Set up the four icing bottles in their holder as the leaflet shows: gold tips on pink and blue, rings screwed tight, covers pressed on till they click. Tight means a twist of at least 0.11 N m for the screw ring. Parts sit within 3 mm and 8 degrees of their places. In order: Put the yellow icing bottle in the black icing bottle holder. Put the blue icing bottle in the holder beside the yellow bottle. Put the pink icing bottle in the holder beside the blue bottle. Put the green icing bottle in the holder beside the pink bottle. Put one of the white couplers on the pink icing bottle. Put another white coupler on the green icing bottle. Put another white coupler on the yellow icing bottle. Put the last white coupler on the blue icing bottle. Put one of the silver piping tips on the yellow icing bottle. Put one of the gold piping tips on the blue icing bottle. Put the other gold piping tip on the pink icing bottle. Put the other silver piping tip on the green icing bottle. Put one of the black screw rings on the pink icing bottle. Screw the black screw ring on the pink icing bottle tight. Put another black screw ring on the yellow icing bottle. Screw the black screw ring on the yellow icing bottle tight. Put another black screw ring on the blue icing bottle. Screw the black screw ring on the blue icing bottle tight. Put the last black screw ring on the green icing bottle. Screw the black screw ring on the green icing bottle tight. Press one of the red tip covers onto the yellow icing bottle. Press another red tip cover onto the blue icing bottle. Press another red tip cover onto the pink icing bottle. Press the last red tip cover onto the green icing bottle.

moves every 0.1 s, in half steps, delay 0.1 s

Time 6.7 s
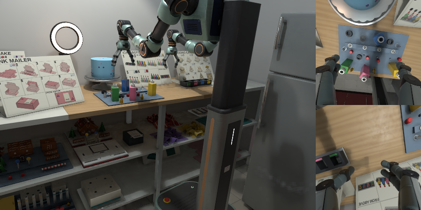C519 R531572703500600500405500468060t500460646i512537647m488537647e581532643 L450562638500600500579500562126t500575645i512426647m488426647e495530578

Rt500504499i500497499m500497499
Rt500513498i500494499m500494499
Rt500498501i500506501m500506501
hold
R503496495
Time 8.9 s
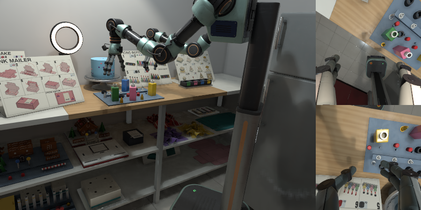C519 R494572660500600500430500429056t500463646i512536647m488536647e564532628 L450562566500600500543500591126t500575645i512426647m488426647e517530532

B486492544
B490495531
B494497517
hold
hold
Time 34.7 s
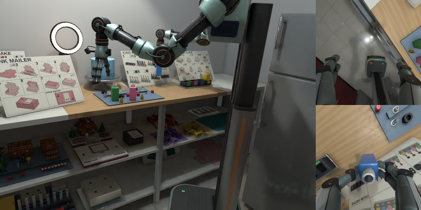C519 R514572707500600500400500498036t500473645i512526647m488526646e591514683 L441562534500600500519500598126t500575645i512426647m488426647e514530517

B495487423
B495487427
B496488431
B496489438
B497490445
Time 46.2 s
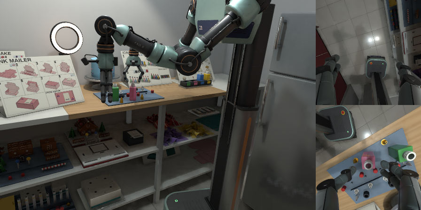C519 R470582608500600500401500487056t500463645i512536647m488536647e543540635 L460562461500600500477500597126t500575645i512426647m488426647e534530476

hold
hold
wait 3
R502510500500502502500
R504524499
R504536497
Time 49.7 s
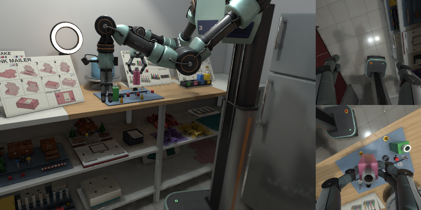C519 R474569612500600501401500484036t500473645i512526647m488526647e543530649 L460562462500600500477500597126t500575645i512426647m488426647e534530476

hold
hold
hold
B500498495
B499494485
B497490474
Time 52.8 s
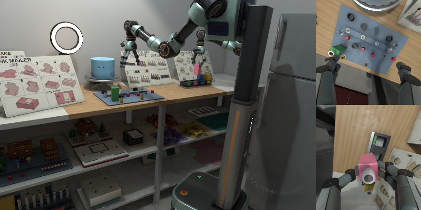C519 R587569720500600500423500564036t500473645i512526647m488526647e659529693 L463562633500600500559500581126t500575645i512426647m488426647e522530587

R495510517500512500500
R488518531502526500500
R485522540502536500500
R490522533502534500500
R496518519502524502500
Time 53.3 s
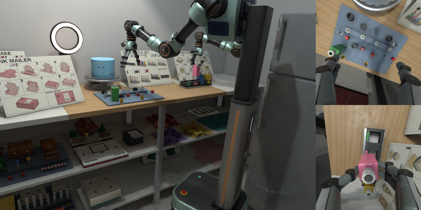C519 R584574728501600500438500579036t500473645i512526647m488526647e653533692 L463562633500600500559500581126t500575645i512426647m488426647e522530587

R499512506502514502500
R502504500502508500500
R501498496
hold
R500498498
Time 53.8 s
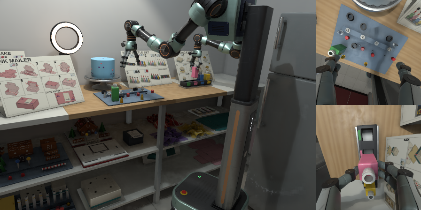C519 R584577730501600501446499584036t500473645i512526647m488526647e652534691 L463562633500600500559500581126t500575645i512426647m488426647e522530587

hold
hold
hold
hold
R497502493500500502500
R490508492
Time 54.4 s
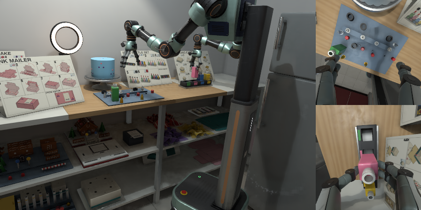C519 R584577730501600501446499584036t500473645i512526647m488526647e652534691 L463562633500600500559500581126t500575645i512426647m488426647e522530587

R490516492
R492520491
R497524494
R501524496
R504524497
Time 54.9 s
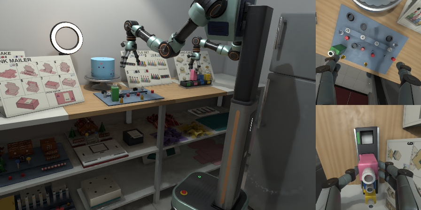C519 R582584729500600501446499584036t500473645i512526647m488526647e649538687 L463562633500600500559500581126t500575645i512426647m488426647e522530587

R502524498
R500524498
R501524496
R501522496
R502518498
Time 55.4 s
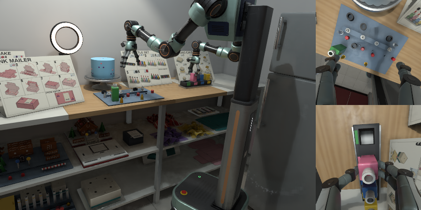C519 R582591729500600501446499584036t500473645i512526647m488526647e648540684 L463562633500600500559500581126t500575645i512426647m488426647e522530587

R502512498
hold
hold
R500498498
hold
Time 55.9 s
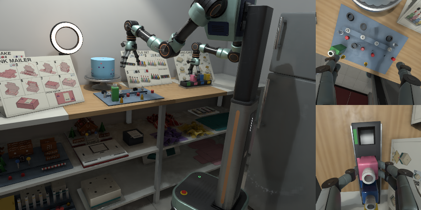C519 R582594729500600501446499584036t500473645i512526647m488526647e647540683 L463562633500600500559500581126t500575645i512426647m488426647e522530587

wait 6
R500500498t500513496i500489497m500489497
Rt500501500i500499500m500499500
Rt500499500i500501500m500501500
Rt500498500i500503500m500503500
Rt500497500i500504500m500504500
R502496498t500492500i500509500m500508500
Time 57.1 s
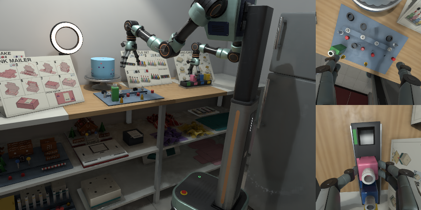C519 R582594729500600501446499584041t500470645i512529647m488529647e647540683 L463562633500600500559500581126t500575645i512426647m488426647e522530587

R502484498t500492500i500507500
R501472496t500495500
R503460493500496500500 L501498496
R502454491500488500500
R504460487500470500500
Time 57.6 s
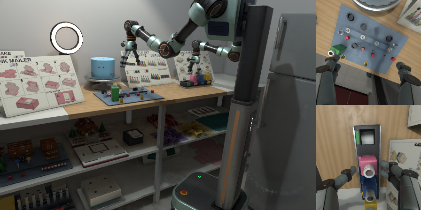C519 R582586728500600501443499582055t500463645i512536647m488536647e649539685 L463562633500600500559500581126t500575645i512426647m488426647e522530587

R504468481498452500500
R506470480498442500500
R504472481500444500500
R503478485500456500500
R502484489500470498500
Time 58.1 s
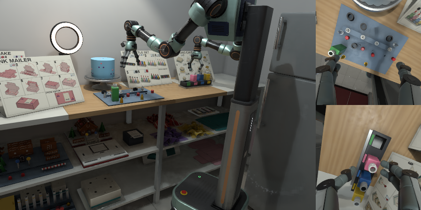C519 R583580724499600501414499550055t500463645i512536647m488536647e652537687 L463562633500600500559500581126t500575645i512426647m488426647e522530587

R503490493500482498500
R501494494500492500500
hold
hold
R502498498500500500500
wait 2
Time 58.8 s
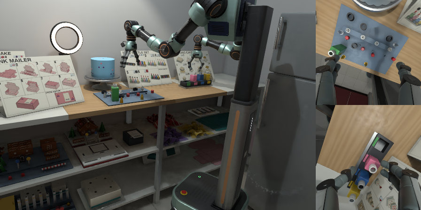C519 R583578723500600500408500540055t500463645i512536647m488536647e652536687 L463562633500600500559500581126t500575645i512426647m488426647e522530587

B502505505
B505513514
R497496494500500500500 B508523525
B511532535
B515541544
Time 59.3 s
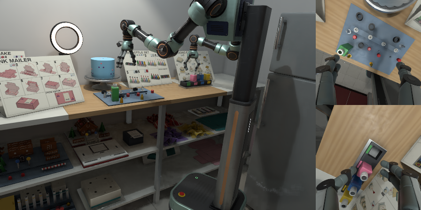C519 R567578716499600500406499534055t500463645i512536647m488536647e637537684 L453561618500600499553501585126t500575645i512426647m488426647e514530575

B517548551
B518555559
B519560565
B520562567
B521566571
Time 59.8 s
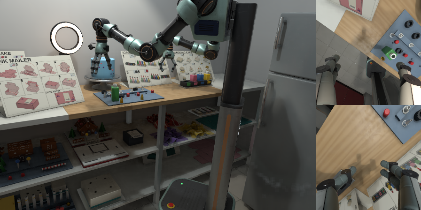C519 R514578683500600500401500512055t500463645i512536647m488536647e590536668 L425562562500600500533500594126t500575645i512426647m488426647e495530534

B520565570
B520564570
B520562567
B519559564
B517553557
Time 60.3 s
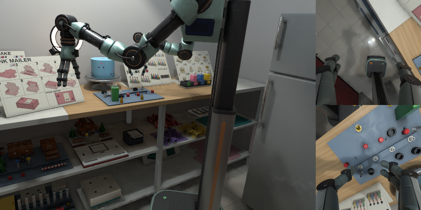C519 R469578637500600500401500489055t500463645i512536647m488536647e551536645 L410562499500600500510500599126t500575645i512426647m488426647e485530494

B516546551
B514539543
B511531534
B507521523
B504511513
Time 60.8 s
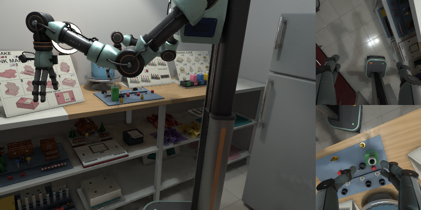C519 R444578599500600501404500473055t500463645i512536647m488536647e522536618 L409562453500600501494499600126t500575645i512426647m488426647e484530458

hold
hold
hold
hold
hold
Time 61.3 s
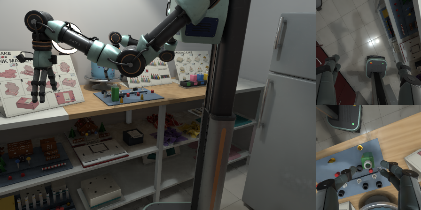C519 R443578598500600500404500471055t500463645i512536647m488536647e519536614 L410562451500600500493500600126t500575645i512426647m488426647e485530453

hold
hold
hold
hold
R503504506500496500500
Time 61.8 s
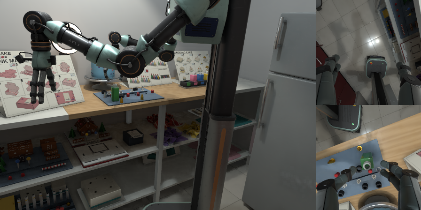C519 R443578597500600500404500471055t500463645i512536647m488536647e519536614 L409562450500600500492500600126t500575645i512426647m488426647e485530453

R503510507500494500500 L502498498
R503514507500492500500
R503514507500490500500
R503508506
R502502502500496500500
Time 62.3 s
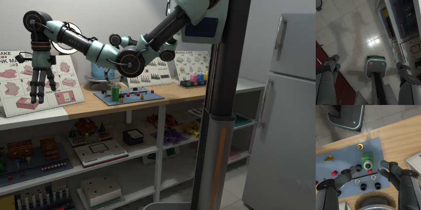C519 R443582599500600500406500465055t500463645i512536647m488536647e520536615 L409562450500600500492500600126t500575645i512426647m488426647e484530453

hold
hold
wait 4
R502500500
hold
hold
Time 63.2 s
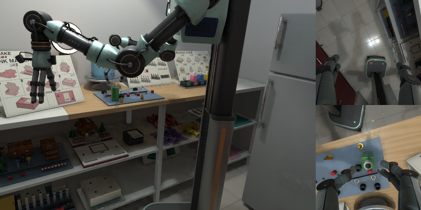C519 R443582599500600500407500464055t500463645i512536647m488536647e520536615 L409562450500600500492500600126t500575645i512426647m488426647e484530453

hold
R504508499
R504522499
R504538499
R504544499502498502500
R504540499
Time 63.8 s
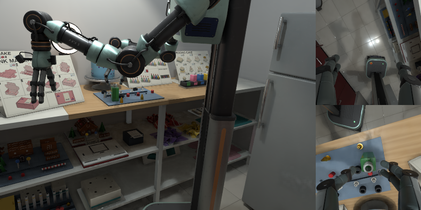C519 R443587599500600500407500464055t500463645i512536647m488536647e521538613 L409562450500600500492500600126t500575645i512426647m488426647e484530453

R502532498
R502518500
R502508500
hold
hold
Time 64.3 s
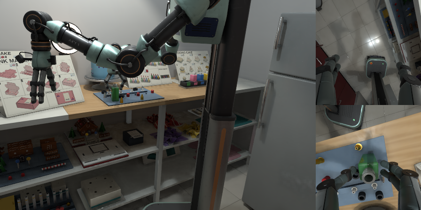C519 R443595599500600501407500463055t500463645i512536647m488536647e523540609 L409562450500600500492500600126t500575645i512426647m488426647e484530453

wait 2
Rt500504500i500496500m500496500
Rt500505500i500495500m500495500
Ri500495500m500495500
Rt500505500i500495500m500495500
Rt500505500i500494500m500495500
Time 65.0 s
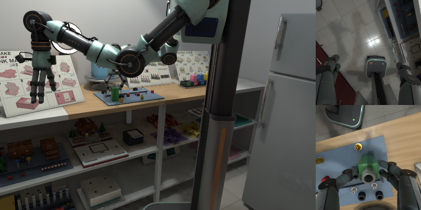C519 R443595599500600501407500463047t500468645i512531647m488532647e523540609 L409562450500600500492500600126t500575645i512426647m488426647e484530453

Rm500495500
Rt500505500i500494500m500495500
R502496500t500504499i500496499m500497499
R504484499t500514496i500489497m500490497
R502470500t500523491i500482494m500483494
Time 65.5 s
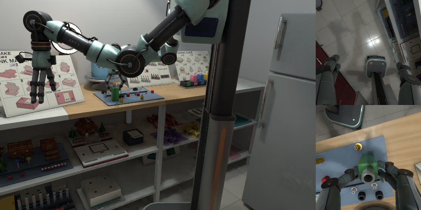C519 R443594599500600501407500463039t500471646i512527647m488528647e522540609 L409562450500600500492500600126t500575645i512426647m488426647e484530453

R501456506t500526490i500480493m500480494
R501446516t500526490i500479493m500480494
R499452545500504500500
R496458576500506500500
R495458599498508500500
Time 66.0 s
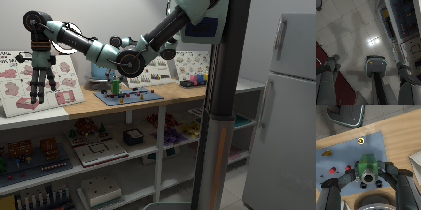C519 R442583609500600501406500465036t500473645i512526646m488526646e521530622 L409562450500600500492500600126t500575645i512426647m488426647e484530453

R493452611498510500500
R494454603500510500500
R496462586500508500500
R499472559502506500500
R499482537502504500500
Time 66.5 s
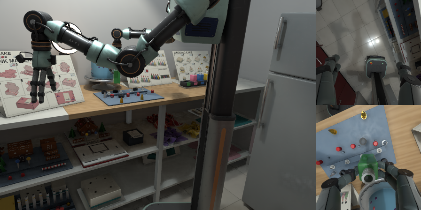C519 R440573633500600500404500473036t500473645i512526646m488526646e520511637 L409562450500600500492500600126t500575645i512426647m488426647e484530453

R500488520
R502492510500502502500
hold
hold
hold
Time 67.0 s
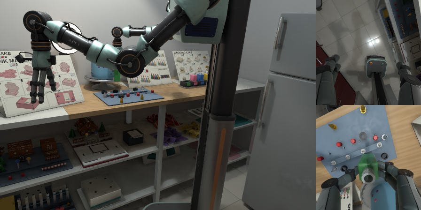C519 R440572637499600500403499474036t500473645i512526646m488526646e520507639 L409562450500600500492500600126t500575645i512426647m488426647e484530453

hold
hold
hold
R506494497
hold
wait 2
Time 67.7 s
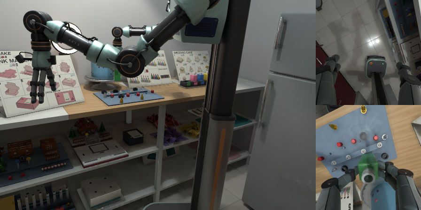C519 R440572637499600500403500474036t500473645i512526646m488526646e520506640 L409562450500600500492500600126t500575645i512426647m488426647e484530453

B500500497
B501499489
B503497477
B505495464
B506494454
B507493443
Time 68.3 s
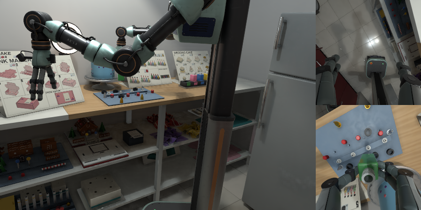C519 R449571646499600501402500482036t500473645i512526646m488526646e532507644 L404562463500600500501500600126t500575645i512426647m488426647e477530462

B507492435
B508491428
B509490425
B509490424
B509491423
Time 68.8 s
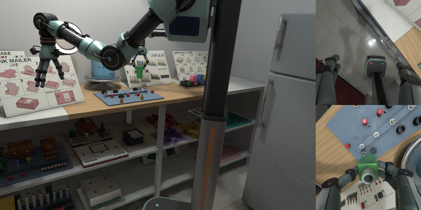C519 R479572671499600500400499505036t500473645i512526646m488526646e556506649 L393562503500600500523500597126t500575645i512426647m488426647e465530482

B508491424
B508491429
B507492435
B507493443
B506494454
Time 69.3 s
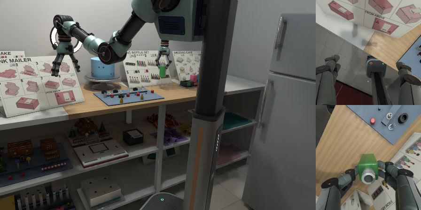C519 R521572689500600500405499532036t500473645i512526646m488526646e589506648 L392562551500600500549500587126t500575645i512426647m488426647e457530512

B504496465
B502497476
B501499489
hold
hold
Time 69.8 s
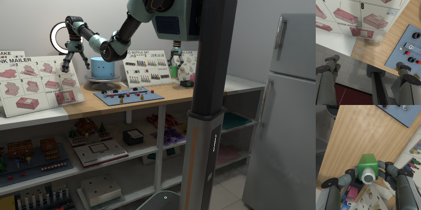C519 R540572694500600501410499543036t500473645i512526646m488526646e603506644 L396562571500600500559500581126t500575645i512426647m488426647e455530525

hold
hold
hold
hold
hold
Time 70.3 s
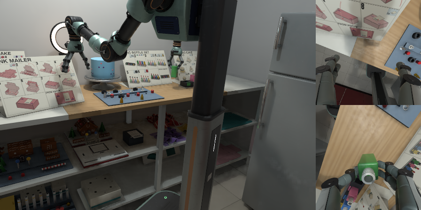C519 R540572694500600501410499543036t500473645i512526646m488526646e603506644 L396562571500600500559500581126t500575645i512426647m488426647e455530525

hold
R509496502
R519496513500504500500
R536498528500512500500
R551498541500520500500
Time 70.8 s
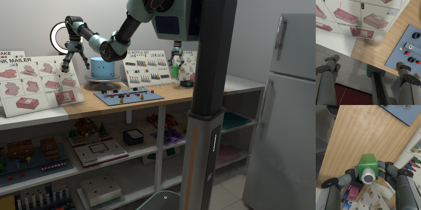C519 R541572695500600501410500544036t500473645i512526646m488526646e603505645 L396562571500600500559500581126t500575645i512426647m488426647e455530525

R566500554500532500500
R576500565502542500500
R578498566502544500500
R573496561502542502500
R558502546502534500500
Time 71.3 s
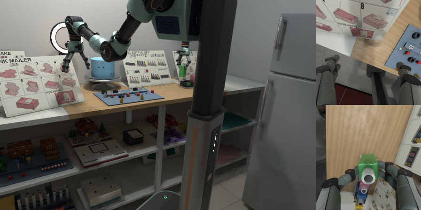C519 R561573713500600501430499572036t500473645i512526646m488526646e604499647 L396562571500600500559500581126t500575645i512426647m488426647e455530525

R541506533502526500500
R524512518502518500500
R511514506502512500500
R504510497
R501502496500502500500
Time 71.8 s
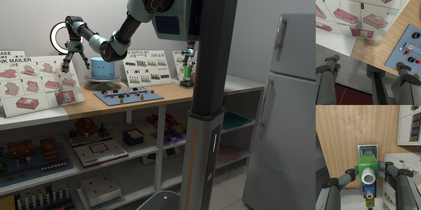C519 R568576720499600501445499583036t500473645i512526646m488526646e601503647 L396562571500600500559500581126t500575645i512426647m488426647e455530525

hold
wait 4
R501496496
hold
hold
R495502493500502498500
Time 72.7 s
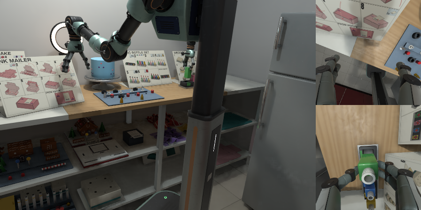C519 R568577720500600501446499584036t500473645i512526646m488526646e600504647 L396562571500600500559500581126t500575645i512426647m488426647e455530525

R490508490
R490516490500502500500
R494520491
R497522494
R499524496
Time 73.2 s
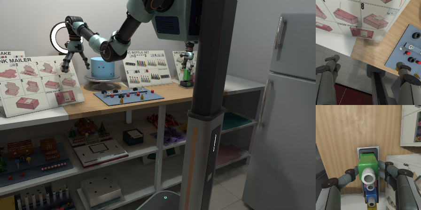C519 R567582719500600501447500585036t500473645i512526646m488526646e598507647 L396562571500600500559500581126t500575645i512426647m488426647e455530525

R499526496
R501526496
R501522496
R501524496
R501520496
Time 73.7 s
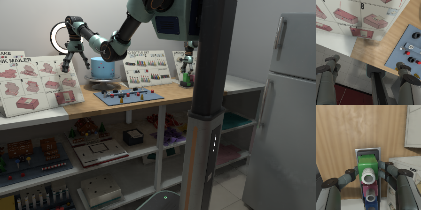C519 R566590719500600500447500585036t500473645i512526646m488526646e594512646 L396562571500600500559500581126t500575645i512426647m488426647e455530525

R499518496
R501510496
R501504496
hold
hold
